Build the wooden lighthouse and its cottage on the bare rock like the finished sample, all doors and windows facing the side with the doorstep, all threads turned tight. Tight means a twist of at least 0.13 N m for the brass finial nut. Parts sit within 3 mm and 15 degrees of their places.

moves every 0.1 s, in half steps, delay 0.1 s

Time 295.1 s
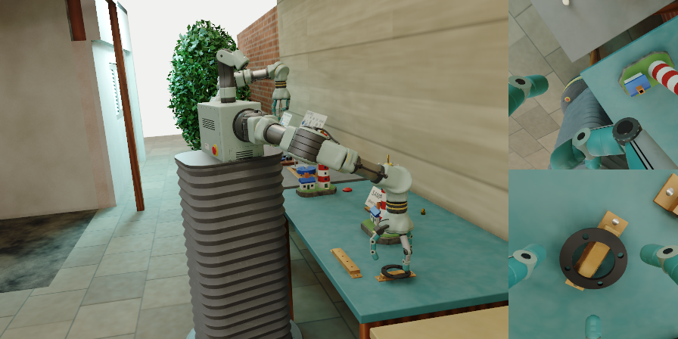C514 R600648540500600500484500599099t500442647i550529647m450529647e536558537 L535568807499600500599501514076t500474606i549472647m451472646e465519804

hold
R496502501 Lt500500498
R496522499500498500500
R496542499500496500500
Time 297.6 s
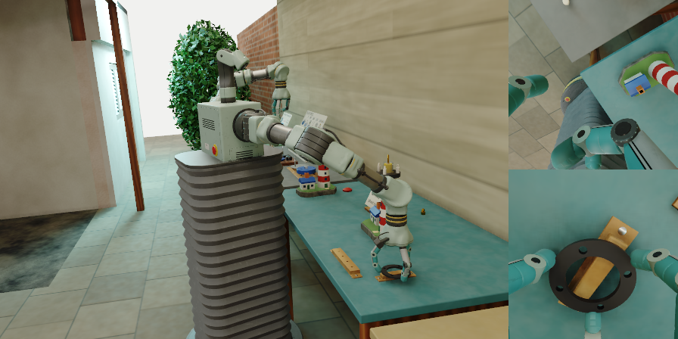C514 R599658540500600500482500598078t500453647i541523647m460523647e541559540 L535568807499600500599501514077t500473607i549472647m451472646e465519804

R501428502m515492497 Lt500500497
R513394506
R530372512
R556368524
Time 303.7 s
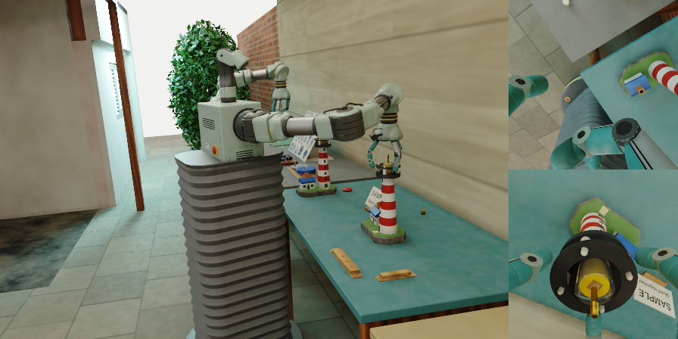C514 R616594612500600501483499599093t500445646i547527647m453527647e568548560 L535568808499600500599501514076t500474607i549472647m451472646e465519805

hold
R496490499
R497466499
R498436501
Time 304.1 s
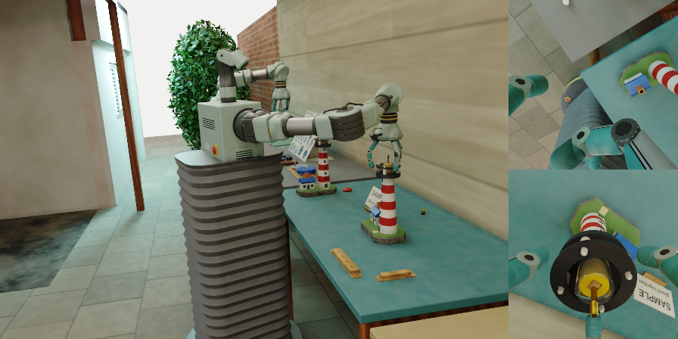C514 R615593611500600501484499599093t500445646i547527647m453528647e568548560 L535568808499600500599501514076t500474604i549472647m451472646e465519805

R498406501
R496392501 Lt500500501
R496392501
R496408501 Lt500500502
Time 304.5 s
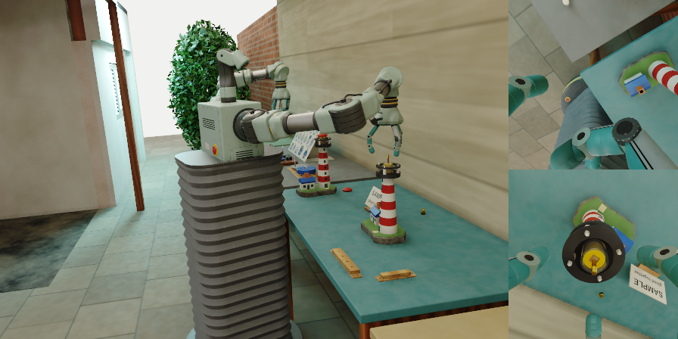C514 R616576612501600501483499599093t500445646i547527647m453528647e569540563 L535568808499600500599501514076t500473605i549472647m451472646e465519805

R497440499 Lt500500502
R497472499 Lt500500502
hold
Lt500500497
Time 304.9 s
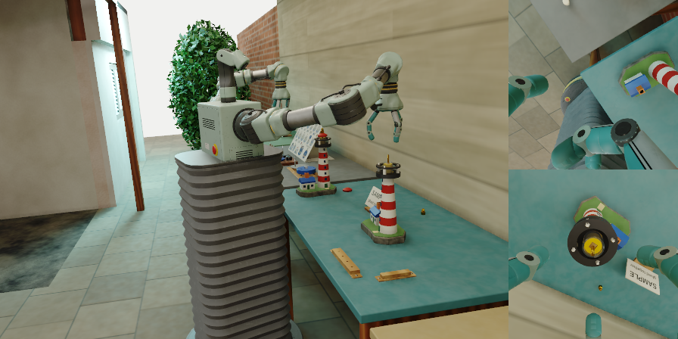C514 R616569612500600501483499599093t500445646i547527647m453528647e569536564 L535568808499600500599501514076t500473607i549472647m451472646e465519805

hold
B500502502
B501509514
B502520532
B503529548
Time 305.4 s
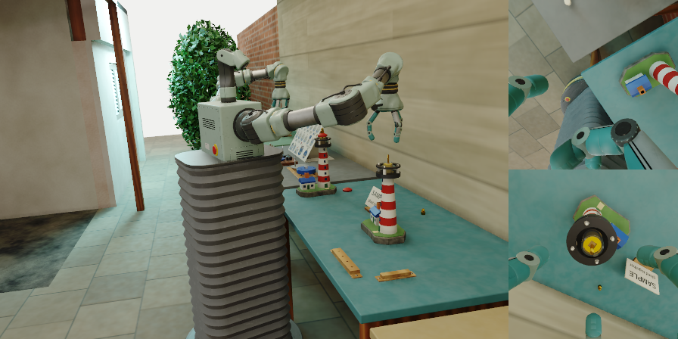C514 R617569616500600501481499598093t500445646i547527647m453528647e573536572 L531567810499600500599501517076t500474604i549472647m451472646e458519808

Lt500500501 B503534555
B503534553
Lt500500501 B502528542
Lt500500502 B501515525
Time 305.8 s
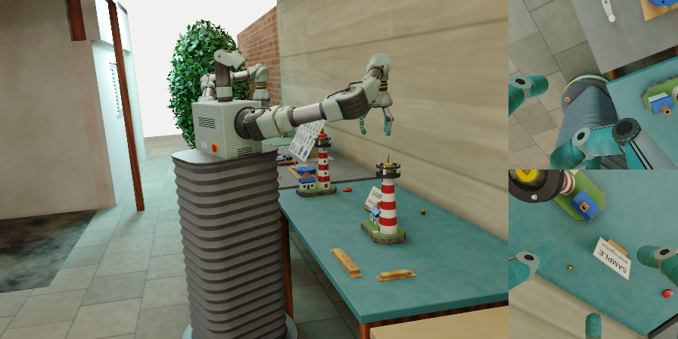C514 R616568659501600500465500594093t500445646i547527647m453528647e580536601 L499569836500600499594501533077t500473605i549472647m451472646e432519817

Lt500500502 B501505514
Lt500500501 B501502519
Lt500500498 B502505535
Lt500500497 B503508551
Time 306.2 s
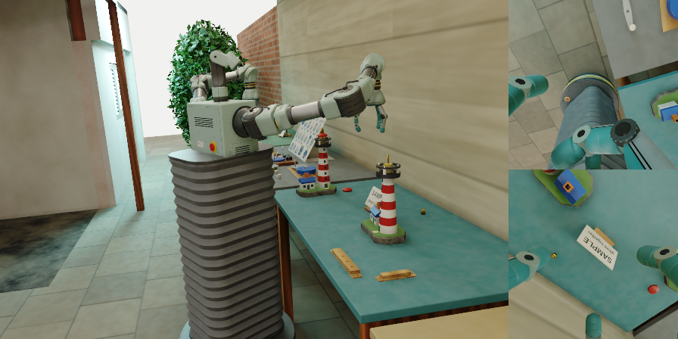C514 R618570666500600502459498591093t500445646i547527647m453528647e585536611 L491566835499600501592501539077t500473606i549472647m451472646e423519817

B504511561
B504512565
B504512562
Lt500500501 B503510553
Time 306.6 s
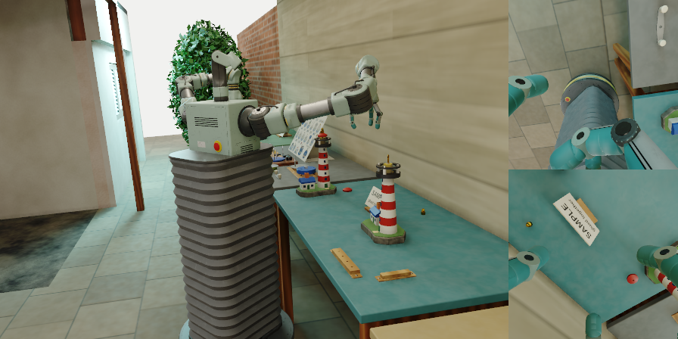C514 R616568700500600500445500583093t500445646i547527647m453528647e594536640 L462569846500600499584501554077t500473604i549472647m451472646e397519812

B502506538
Lt500500501 B501502520
Lt500500502
Lt500500502
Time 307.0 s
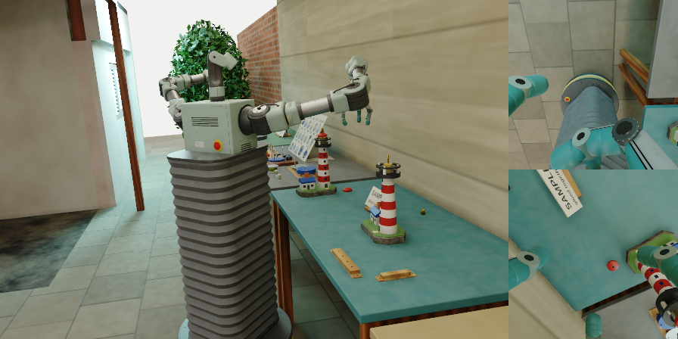C514 R613568715500600501437500578093t500445646i547527647m453528647e597536650 L446568846500600500579500561077t500473605i549472647m451472646e388519809

Lt500500502
hold
Lt500500498
hold
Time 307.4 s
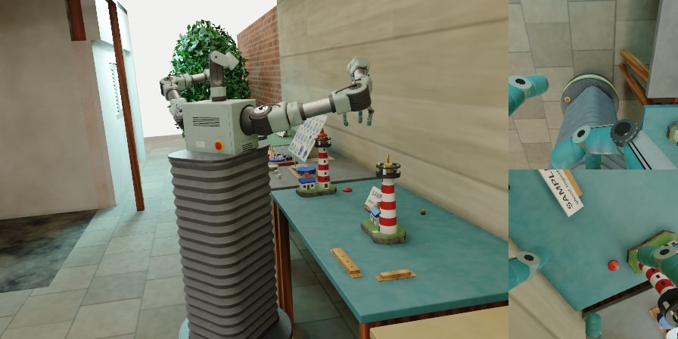C514 R614569715500600501437499578093t500445646i547527647m453528647e597536651 L447568846500600499579501561077t500473607i549472647m451472646e388519809

hold
hold
hold
hold
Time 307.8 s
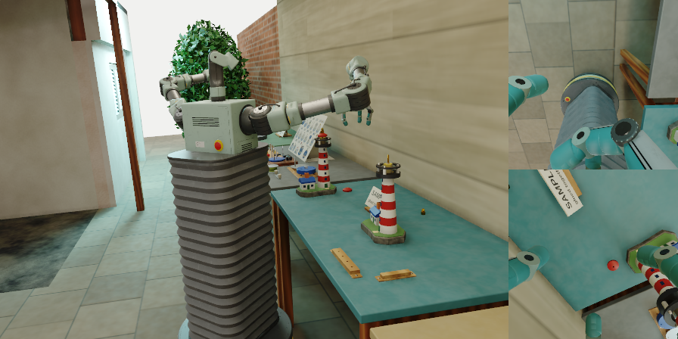C514 R614569715500600501437499578093t500445646i547527647m453528647e597536651 L447568846500600500579501561077t500473604i549472647m451472646e388519809

Lt500500501
hold
R497502508500498500500t500507500i495497500m505497500 Lt500500501
R496514536500490500500t500513500i490494500m510494500 Lt500500502
R497530566500480500500t500512500i490494500m510494500 Lt500500501
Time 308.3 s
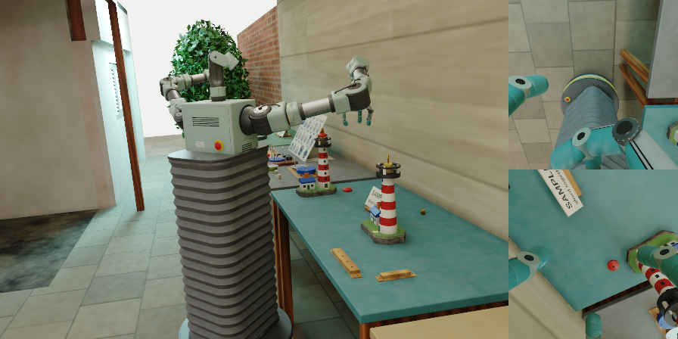C514 R613569715500600501437499577088t500449647i545526647m455526647e597536652 L447568846500600499579501561077t500473606i549472647m451472646e388519809

R497548595500470500500t500501500i498499500m501499500 Lt500500498
R495562607500466500500t500504499i493496499m506496499
R494576609500464500500t500504500i496498500m504498500
R493584602500462498500i495497499m505497499 Lt500501499
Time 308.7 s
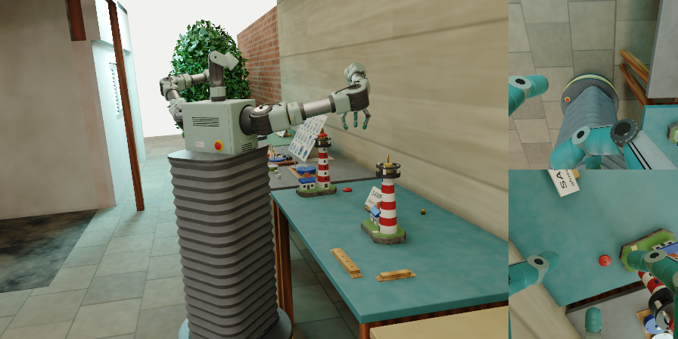C514 R613580734499600500423500563067t500458646i536520646m464521646e599539667 L447568846500600499579501561077t500473604i549472647m451472646e388519809

R495594592502462498500t500500501i499500500m501500500
R495600582502462498500t500500501m501500500
R496608574502464500500t500501500 Lt500500501
R497614566500464500500t500501499
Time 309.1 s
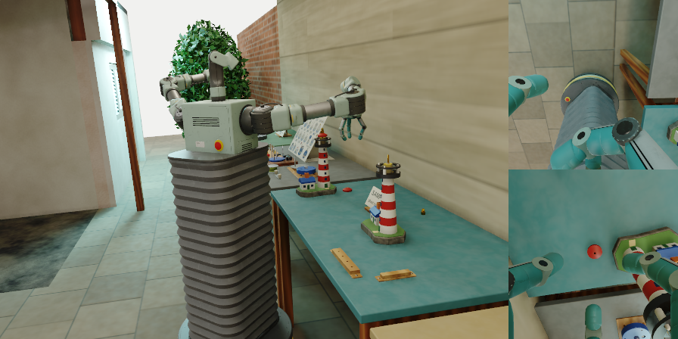C514 R612597750500600500410500544064t500460647i534520646m465520646e599548681 L447568846500600500579501561076t500474604i549472647m451472646e388519809

R499620559500464498500 Lt500499502
R498624550500464498500
R497626546502464498500 Lt500500502
R497628544502466500500 Lt500500501
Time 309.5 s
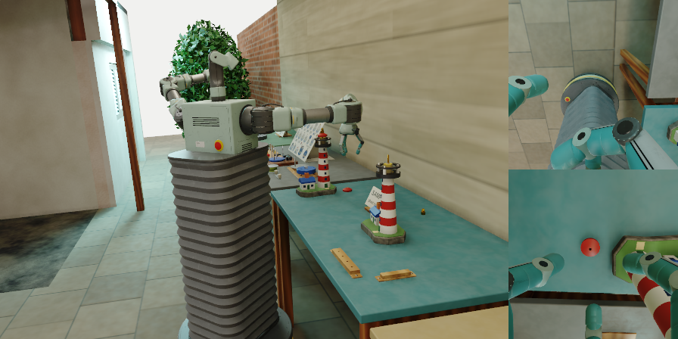C514 R612617759500600499403500526064t500460646i534520646m466520646e597559691 L447568846500600499579501561077t500473606i549472647m451472646e388519809

R497628542502466500500 Lt500500498
R496624536502470498500 Lt500500497
R498610524500480498500
R498586512500490498500
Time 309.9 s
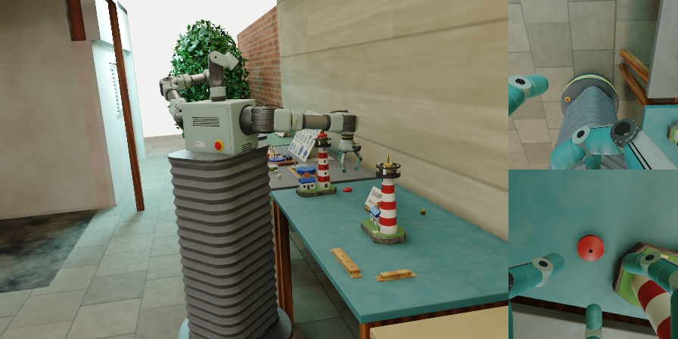C514 R612642767500600500400500505064t500460646i534520646m466520646e593571699 L447568846500600499579501561076t500473604i549472647m451472646e388519809

R500550502500496498500
R498520498
Lt500500501
hold
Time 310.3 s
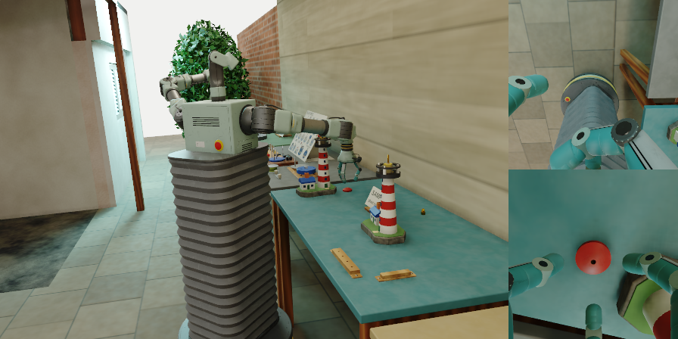C514 R612648768500600499400500503064t500460646i534520646m466520646e592575701 L447568846500600499579501561076t500473604i549472647m451472646e388519809

Lt500500501
R498506498 Lt500500502
R498530500
R498556500 Lt500500502
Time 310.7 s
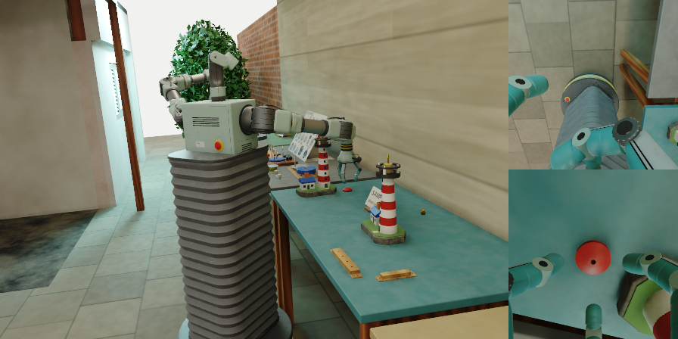C514 R612650768500600500400500503064t500460646i534520646m466520646e591575701 L447568846500600499579501561077t500473606i549472647m451472646e388519809

R498566498
R498556498502500500500 Lt500500498
R496534497 Lt500500497
hold
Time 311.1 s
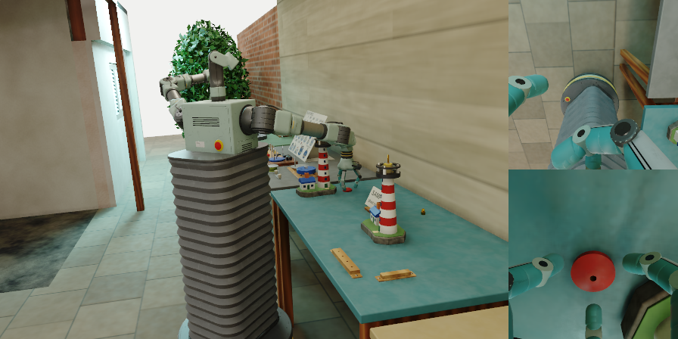C514 R612660768500600500400500503064t500460646i534520646m466520646e588581703 L447568846500600499579501561077t500473606i549472647m451472646e388519809

hold
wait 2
R501500496t500500501i500500501 Lt500500501
hold
Lt500500502
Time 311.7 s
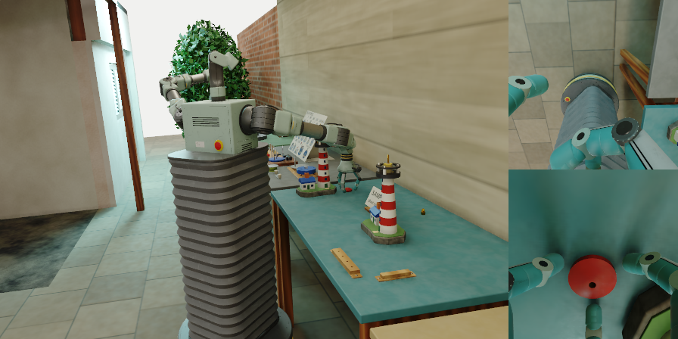C514 R611661768500600500400500503063t500460647i534520646m466520646e588582703 L447568846500600499579501561077t500473605i549472647m451472646e388519809

Ri501500501 Lt500500502
Lt500500502
hold
Lt500500498
Rt500505499i497497500m503498500 Lt500500497
Rt500506500i496497500m504497500
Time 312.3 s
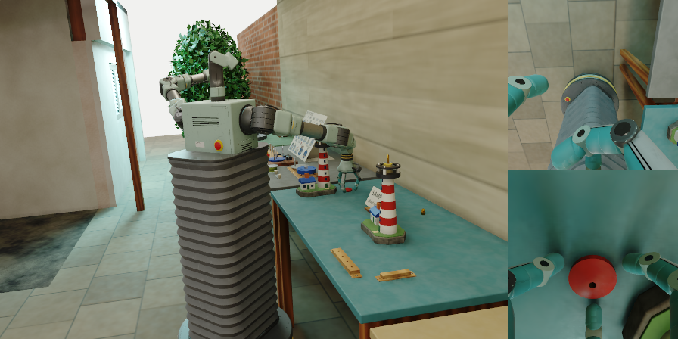C514 R611661768500600500400500503062t500461647i534520647m466520646e588582704 L447568846500600499579501561077t500473605i549472647m451472646e388519809

hold
Rt500505500i496497500m504497500
Rt500505500i496497500m504498500
Rt500506500i496497500m504498500 Lt500500501
